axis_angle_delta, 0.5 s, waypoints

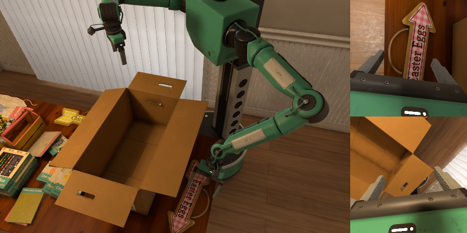R 571 -37 472, 0 0 -100, 0 -100 0, 110. L 479 560 95, 52 19 -83, 59 -79 19, 107. Camera 808 979 1160, -30 -60 -74, -88 48 -3

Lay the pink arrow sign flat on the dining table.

right position: 0.0 0.0 0.0; rotation: 0.67 -0.72 0.19 0.1
left position: -2.0 2.1 5.0; rotation: -0.81 -0.57 0.10 4.0
